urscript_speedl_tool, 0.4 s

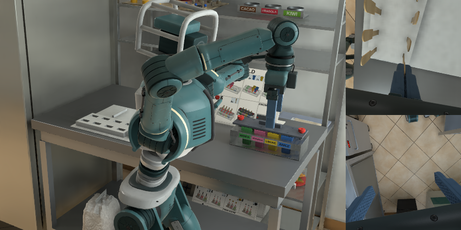R 260 438 1136, 0 100 0, 33 0 94, 110. L -4 809 2061, -1 100 0, 49 0 87, 1. Base. Camera 930, 1 36 93, 100 -2 0

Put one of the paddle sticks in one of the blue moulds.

speedl(in_tool([0.000, 0.000, 0.000, 0.00, 0.00, 0.00]), a=5) # right
rq_move(0) # right
speedl(in_tool([-0.067, 0.027, -0.196, 0.00, 0.00, 0.00]), a=5) # left
rq_move(255) # left
set_base([0.000, 0.000, 0.000])
